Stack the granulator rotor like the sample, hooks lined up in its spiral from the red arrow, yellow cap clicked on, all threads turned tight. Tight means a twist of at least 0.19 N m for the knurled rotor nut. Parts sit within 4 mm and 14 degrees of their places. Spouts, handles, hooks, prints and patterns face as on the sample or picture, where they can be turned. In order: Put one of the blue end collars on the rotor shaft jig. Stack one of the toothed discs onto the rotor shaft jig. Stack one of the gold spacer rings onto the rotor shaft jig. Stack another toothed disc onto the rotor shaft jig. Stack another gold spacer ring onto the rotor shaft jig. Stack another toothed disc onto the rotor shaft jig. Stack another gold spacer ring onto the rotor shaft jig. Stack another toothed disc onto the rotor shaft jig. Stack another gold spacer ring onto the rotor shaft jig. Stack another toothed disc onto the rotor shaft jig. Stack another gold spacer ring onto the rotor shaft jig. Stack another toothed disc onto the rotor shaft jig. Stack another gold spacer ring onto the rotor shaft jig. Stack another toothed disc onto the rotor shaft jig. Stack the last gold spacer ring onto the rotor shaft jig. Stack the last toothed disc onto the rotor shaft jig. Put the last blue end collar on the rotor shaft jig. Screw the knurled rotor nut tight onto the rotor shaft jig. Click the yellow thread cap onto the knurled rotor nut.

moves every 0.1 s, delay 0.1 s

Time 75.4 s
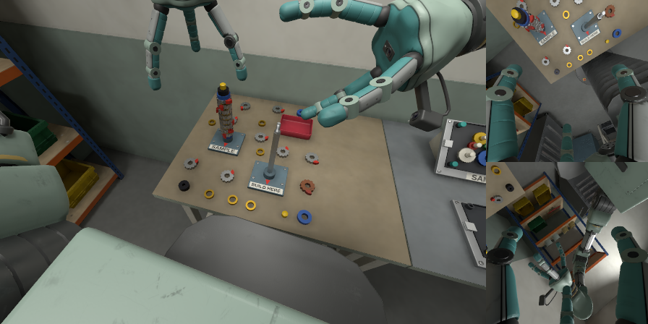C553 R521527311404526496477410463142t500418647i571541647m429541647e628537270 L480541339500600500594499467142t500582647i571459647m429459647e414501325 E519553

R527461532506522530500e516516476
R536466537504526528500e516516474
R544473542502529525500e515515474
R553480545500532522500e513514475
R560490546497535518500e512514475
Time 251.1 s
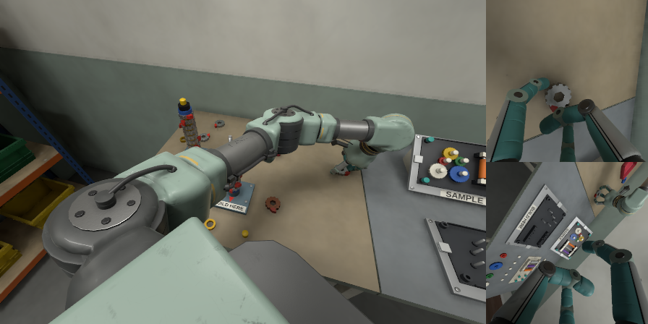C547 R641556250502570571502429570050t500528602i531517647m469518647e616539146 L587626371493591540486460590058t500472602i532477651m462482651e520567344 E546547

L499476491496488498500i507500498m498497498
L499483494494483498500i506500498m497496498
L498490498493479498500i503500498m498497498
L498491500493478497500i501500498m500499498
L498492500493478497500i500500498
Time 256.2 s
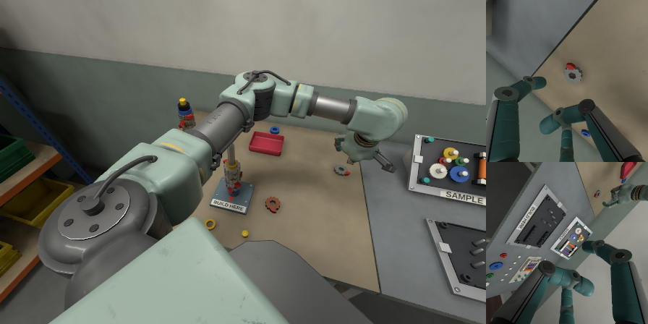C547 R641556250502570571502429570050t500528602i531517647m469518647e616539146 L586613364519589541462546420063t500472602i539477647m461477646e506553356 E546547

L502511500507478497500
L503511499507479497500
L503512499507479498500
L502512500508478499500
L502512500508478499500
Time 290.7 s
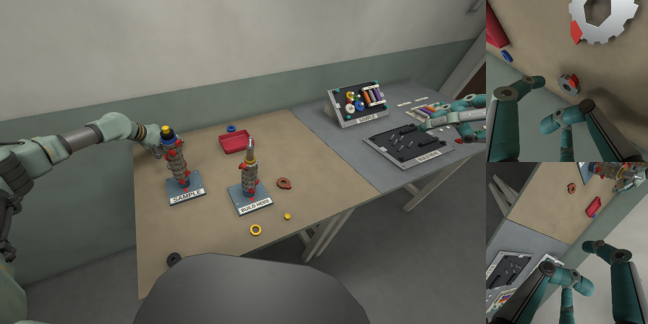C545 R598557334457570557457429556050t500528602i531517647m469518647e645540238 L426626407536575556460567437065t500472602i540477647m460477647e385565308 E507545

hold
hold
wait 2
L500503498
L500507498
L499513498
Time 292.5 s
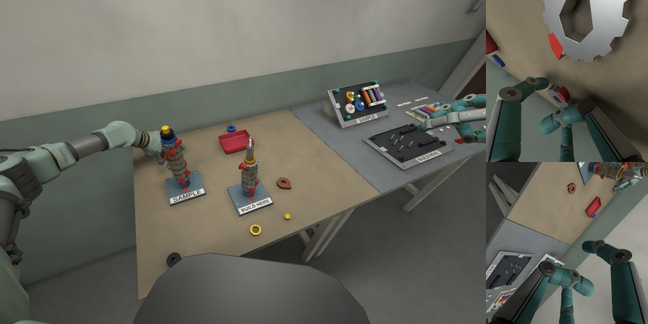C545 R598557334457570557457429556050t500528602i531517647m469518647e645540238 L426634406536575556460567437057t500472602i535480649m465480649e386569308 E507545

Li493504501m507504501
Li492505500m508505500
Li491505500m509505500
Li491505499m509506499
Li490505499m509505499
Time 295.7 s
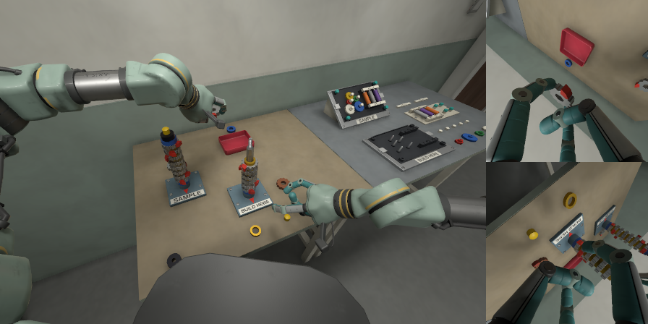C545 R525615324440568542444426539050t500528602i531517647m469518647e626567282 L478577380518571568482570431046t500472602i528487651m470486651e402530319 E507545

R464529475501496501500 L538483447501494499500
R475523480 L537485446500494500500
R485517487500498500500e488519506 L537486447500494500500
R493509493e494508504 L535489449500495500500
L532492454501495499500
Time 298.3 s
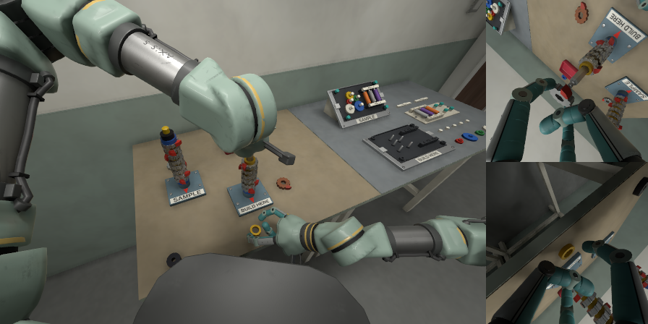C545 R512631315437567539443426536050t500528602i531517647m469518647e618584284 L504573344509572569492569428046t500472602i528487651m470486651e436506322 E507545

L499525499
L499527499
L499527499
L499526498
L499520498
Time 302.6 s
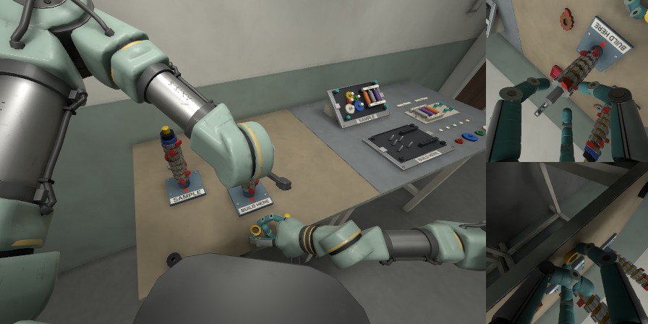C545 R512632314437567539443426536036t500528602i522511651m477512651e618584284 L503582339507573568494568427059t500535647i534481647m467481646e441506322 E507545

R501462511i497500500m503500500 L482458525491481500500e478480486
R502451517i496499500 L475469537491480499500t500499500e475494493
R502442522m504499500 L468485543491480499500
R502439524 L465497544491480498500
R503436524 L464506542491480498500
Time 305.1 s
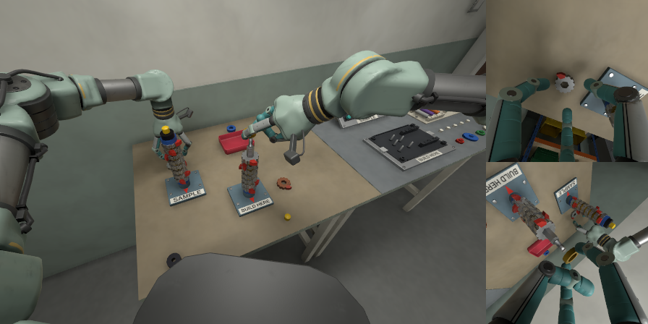C545 R507569346437567540443426535035t500528602i522511652m478511652e610529298 L436619382495600501599505487061t500539647i534481647m467481646e404541322 E507545

L492513496500492496500
L497506498500495498500
hold
hold
hold
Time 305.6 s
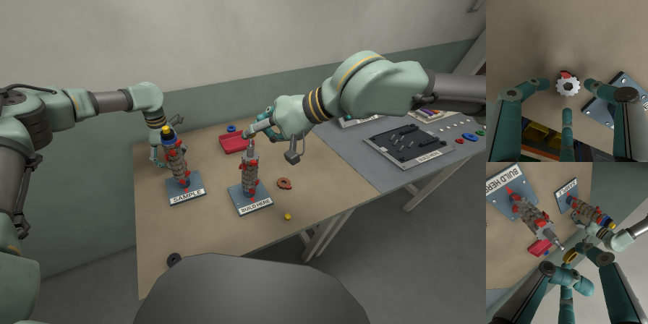C545 R507569346437567540443426535035t500528602i522511652m478511652e610529298 L432624382500600500600500497061t500539647i534481647m467481646e402544321 E507545

L501498498
L501499498
R502502498501500501500 L501502498
R503506497502500502500 L501507498
R503513497502500502500 L502513498
R502518498 L502515498
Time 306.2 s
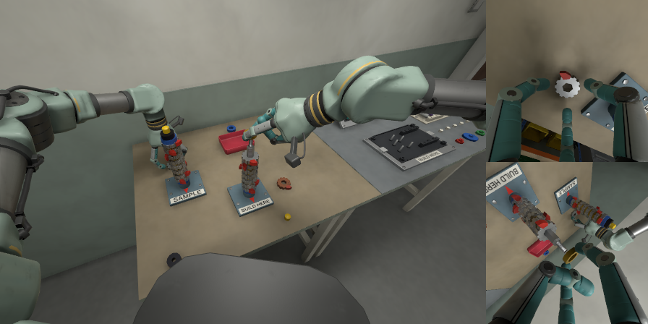C545 R508571346436565541444424534035t500528602i522511652m478511652e612531297 L433626382500600500600500497061t500539647i534481647m467481646e402545321 E507545

R501524499 L502514498
R501526499 L501510498
R501527498 L500505499
R501525498
R500520498
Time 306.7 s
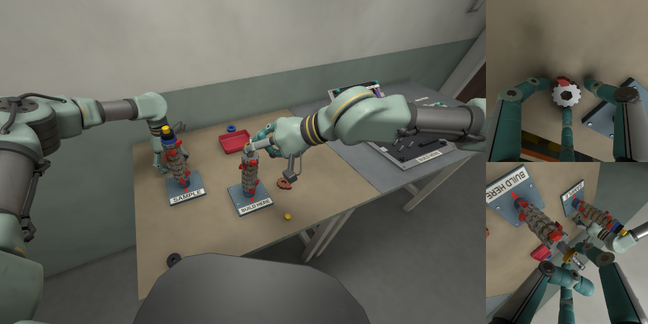C545 R508582346436565541445424534035t500528602i522511652m478511652e612540298 L433631381500600500600500497061t500539647i533481647m467481646e402548322 E507545

R500514499
R500508499
hold
hold
hold
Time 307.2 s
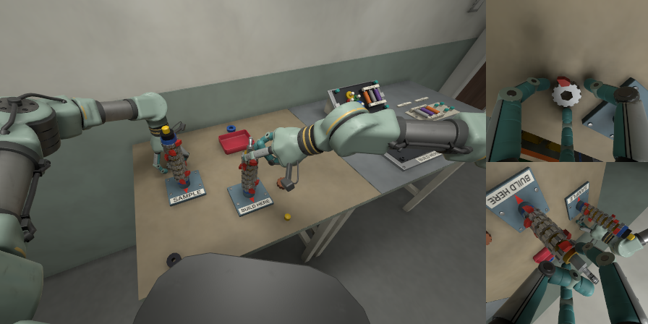C545 R508587346436565541445424534035t500528602i522511652m478511652e612543299 L433631381500600500600500497061t500539647i533481647m467481646e402548322 E507545

Ri504503500m496503500
Ri503502499m497502499
hold
Ri503502499m497502499
Ri503502499m497503499
Ri503503499
Rm497503499
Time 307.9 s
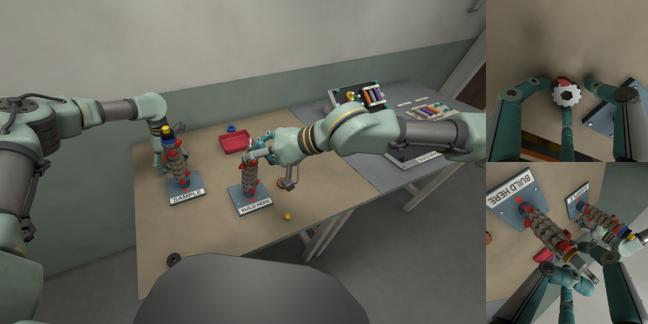C545 R508587346436565541445424534043t500528602i526514650m473515650e612543299 L433631381500600500600500497061t500539647i534481647m467481646e402548322 E507545

Ri503502499m497502499
Ri503502499m497502499
Ri503502499m497502499
Ri503502499m497502499
Ri503502499m497502499 Li501499499
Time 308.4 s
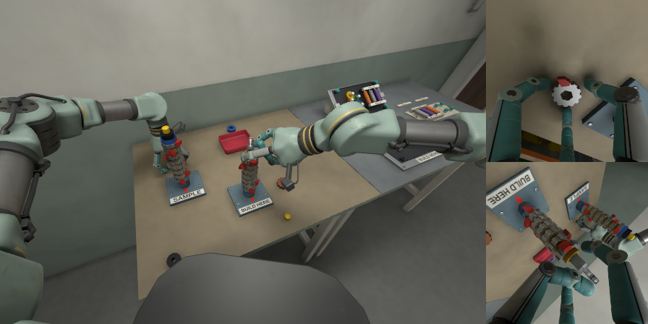C545 R508587346436565541445424534050t500528602i530517649m469518649e612543299 L433631381500600500600500497061t500539647i534481647m467481646e402548322 E507545

Ri503502499m497502499
Ri503502499m497502499 Lt500496500i496502500m504502500
Ri503502499m497502499 Lt500495500i496502500
Ri503502499m497502499 Lt500495500m504502500
Ri503502499m497502499 Lt500495500i496502500m504502500
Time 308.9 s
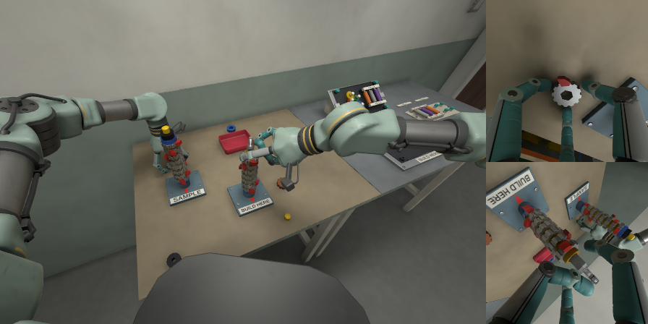C545 R508587346436565541445424534056t500528602i535520647m465520647e612543299 L433631381500600500600500497054t500534647i531482646m470483646e402548322 E507545

Lt500495500m504502500
Ri502501500 Lt500495500i497502500m504502500
Lt500495500i497502500m504502500
Lt500501500i497502500m504502500
Lt500499500i501500500m500501500
Lt500494498i494504498m506504498
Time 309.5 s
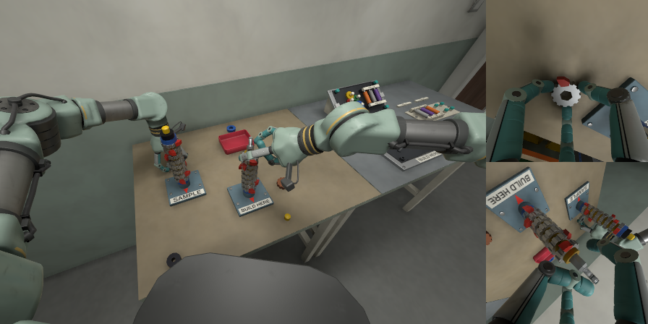C545 R508587346436565541445424534060t500528602i537521647m463522647e612543299 L433631381500600500600500497044t500529647i527484646m474486647e402548322 E507545

Lt500488496i488507496m512507495
Lt500485494i483509493m516509493
Lt500486495i484509494
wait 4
L501498498
hold
hold
L501497499
hold
hold
R504495496 L501494499
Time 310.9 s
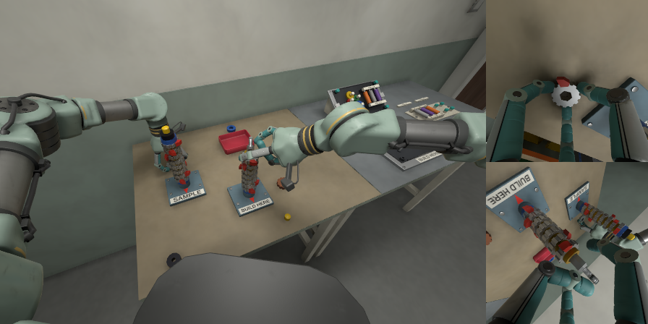C545 R508587346436565541445424534060t500528602i537521647m463522647e612543299 L433631381500600500600500497041t500527646i526485646m476485646e402548322 E507545

R509490493 L501489498501501500500
R519481487 L503482498501503500500
R528475483 L505476498500506500500
R541472482 L513466499500510500500
R550473483499500499500 L522457498500515500500
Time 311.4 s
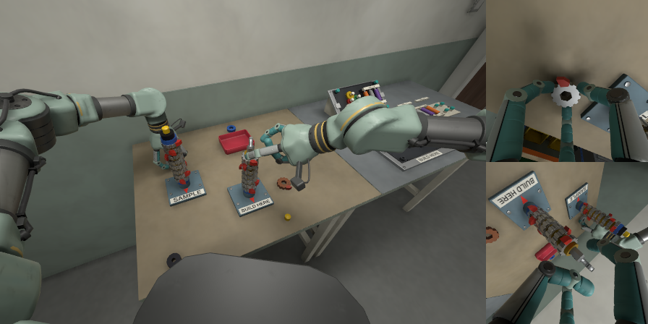C545 R515580342436565541445424534060t500528602i537521647m463522647e620538291 L434625381500600500600500492041t500527646i526485646m476485646e402544321 E507545

R557476485 L530449498500519500500
R559478486499500499500 L534446497500521500500
R560480487499500499500 L535446496500522500500
R560481488499500498500 L536447495500522500500
R560482488498500498500 L536448493500522500500
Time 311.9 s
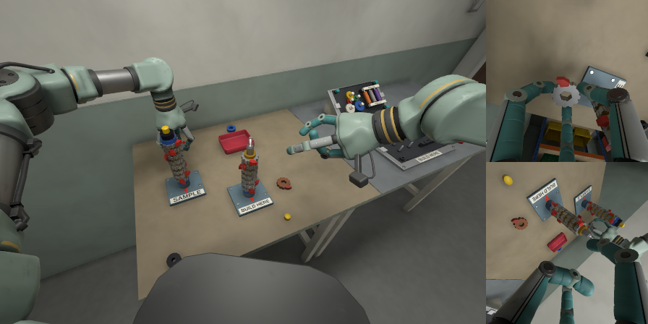C545 R540571336437566540444425535060t500528602i537521647m463522647e635537269 L447604381500600500593500464041t500527646i526485646m476485646e408533323 E507545

R559482489 L536449491500522501500
R560482489498500498500 L536451487500522501500
R560482489 L537453484500522500500
R560482489499500498500 L538458479500522500500i485510493
R559482489e507501471 L539462475500522500500
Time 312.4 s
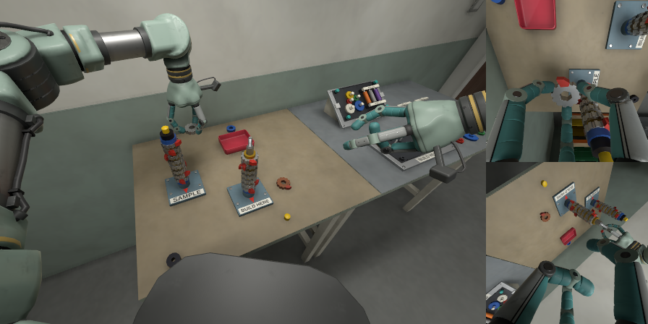C545 R567563332439569539442427536060t500528602i537521647m463522647e642539251 L463582376500600500576500435041t500527646i526485646m476485646e416521323 E507545

R555483490499500498500 L541468471500522500500
R550485491 L541473468500522500500
R537488493 L543479466500522500500
R525491495499500499500 L543482466500522500500
R512495497 L544486466499522500500
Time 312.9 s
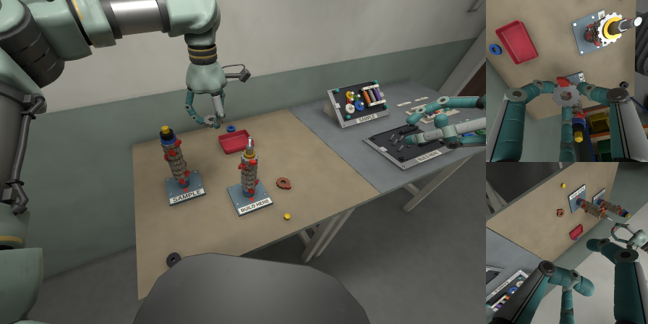C545 R589557329440570538441428537060t500528602i537521647m463522647e644540242 L482570364500600501549501413041t500527646i526485646m476485646e425513323 E507545

L543488467499522500500
L542491469499521499500
L537494472500518499500
L528497479500514499500
L517499486500509500500e515505504
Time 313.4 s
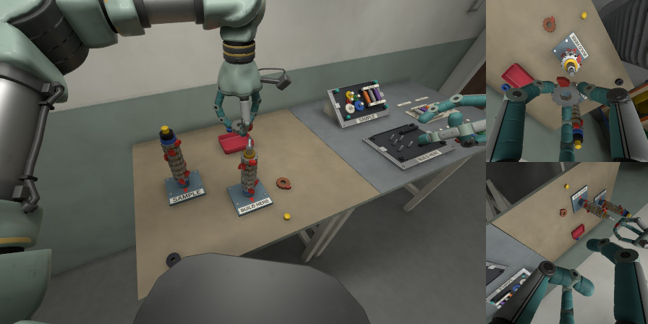C545 R592557328440570538440429538060t500528602i537521647m463522647e644540242 L501566350500600500520500402041t500527646i526485646m476485646e436510324 E507545

L508500493500505500500
hold
hold
R499498499 L499498499
hold
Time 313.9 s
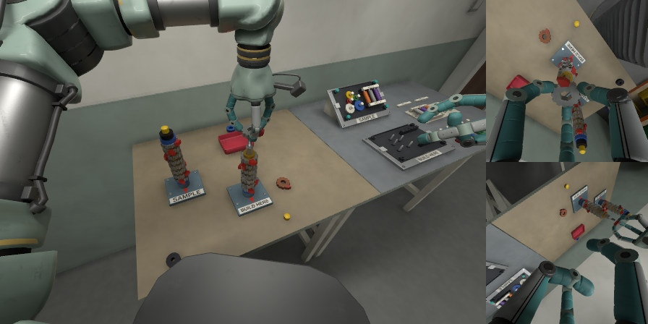C545 R592557328440570538440429538060t500528602i537521647m463522647e644540242 L504567348500600500514500401041t500527646i526485646m476485646e438511325 E507545

hold
hold
R498498499 L498498499
L497499500
hold
R498498499
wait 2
L498501498500499500500
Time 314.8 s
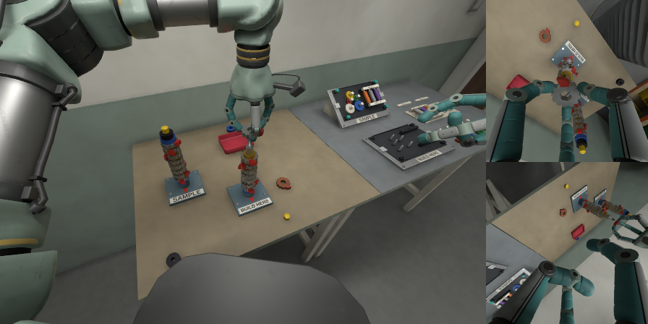C545 R592556328440570538440429538060t500528602i537521647m463522647e644540242 L504567348500600500514500401041t500527646i526485646m476485646e437511325 E507545

L498505498500498500500t500488496m515510494
L497512498
L498517499
L498521499
L499523499
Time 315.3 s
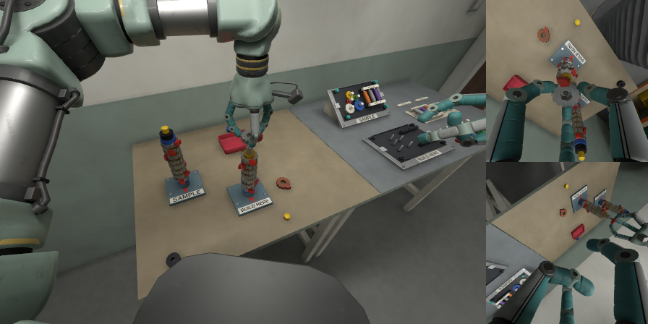C545 R591556328440570538440429538060t500528602i537521647m463522647e644540242 L504573348500600500515500401041t500528647i526485646m476486646e437514326 E507545

L499522499
L499521499
L499516499500500499500
L499513498
hold
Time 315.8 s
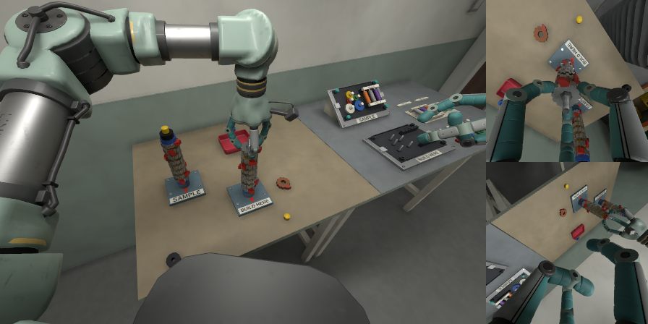C545 R592556328440571538440429538060t500528602i537521647m463522647e644540242 L504582348500600500515500401041t500528647i526485646m475486646e436520328 E507545

hold
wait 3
L499499499t500490497i489507496m512508495
Lt500497499i496503499m504503499
Lt500501500i501500500m499500500
Lt500502500i502499500m498499500
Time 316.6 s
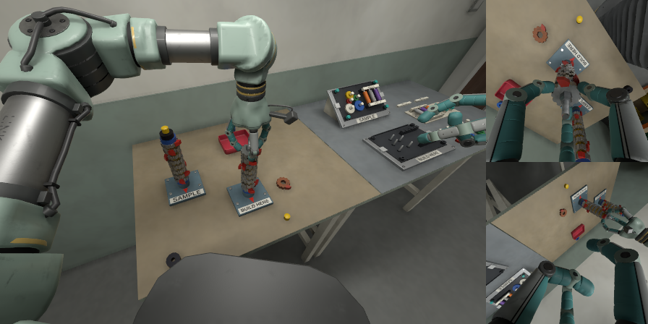C545 R592556328440570538440429538060t500528602i537521647m463522647e644540242 L504583348500600500515500401043t500528647i526485646m475486647e436521328 E507545

Lt500503500i503499500m498498500
Lt500504500i503498500m497498500
Lt500506500i504498500m496498500
Li502499500
Lm498499500
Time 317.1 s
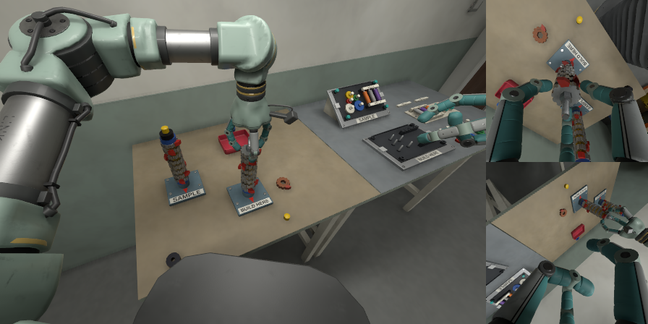C545 R592556328440570538440429538060t500528602i537521647m463522647e644540242 L504582348500600500515500401054t500534647i531482646m470483647e436521328 E507545

hold
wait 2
L499493499
L499485499
L499472499
L498461498
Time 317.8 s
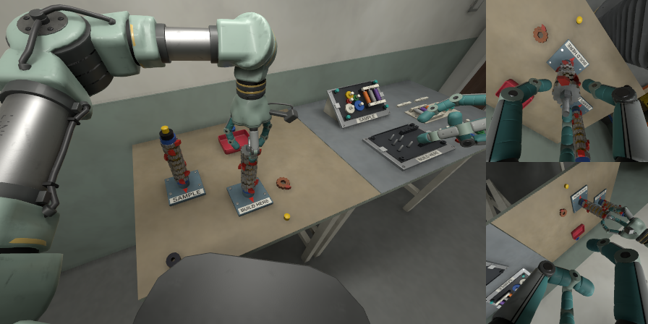C545 R592556328440570538440429538060t500528602i537521647m463522647e644540242 L504580348500600500515500401056t500536647i531482646m469482647e436518327 E507545

L496453498501501500500
L492453499504503501500e499476489
L479461501508508501500
L465472503512512501500
L453483505514515501500
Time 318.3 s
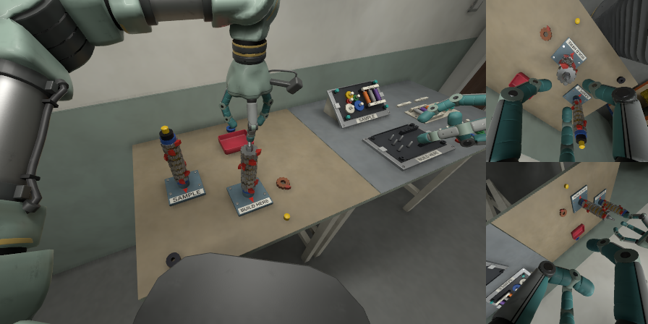C545 R591557328440570538440429538060t500528602i537521647m463522647e643540242 L500562349500600506510506401056t500536647i531482646m469482647e431508322 E507545

L448489505515516500500
L447493506515516499500
L447494506515515499500
L446496506515515498500e441529485
L446496506515515498500e441535482
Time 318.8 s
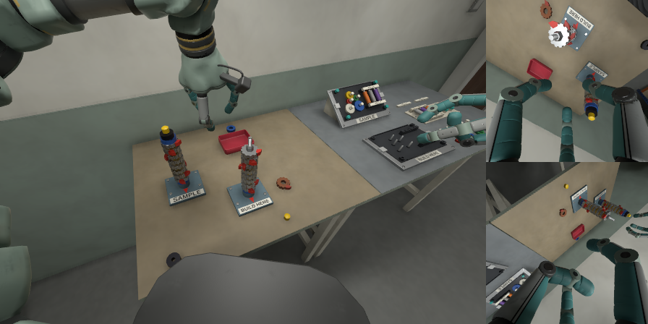C545 R592556328440570538440429538060t500528602i537521647m463522647e644540242 L478558352505596528487529405056t500536647i531482646m469482647e406514316 E507545

L445497507515515497500
L444498508515515496500
L444499508515515495500
L444499508514516494500
L445499507514516494500
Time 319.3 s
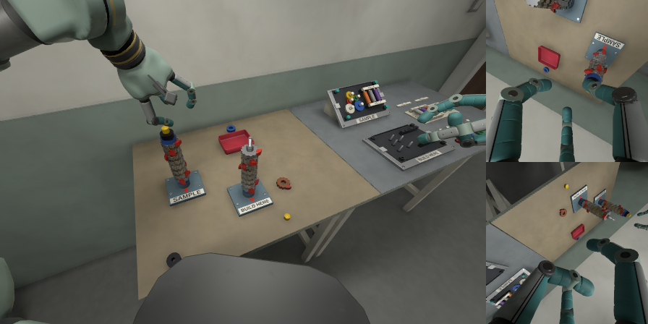C545 R592557328440570538440429538060t500528602i537521647m463522647e644540242 L454557357519586547468550420056t500536647i531482646m469482647e380532302 E507545

L446499508514515494500
L450499508513514494500
L455499507511513494500
L466499505509511495500
L477499503506507496500
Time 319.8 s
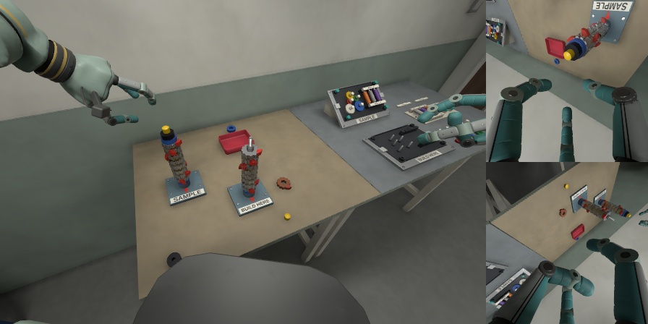C545 R592556329440570538440429538060t500528602i537521647m463522647e644540243 L433557361538574555458567439056t500536647i531482646m469482647e365545283 E507545

L489499502504504498500
hold
hold
hold
hold
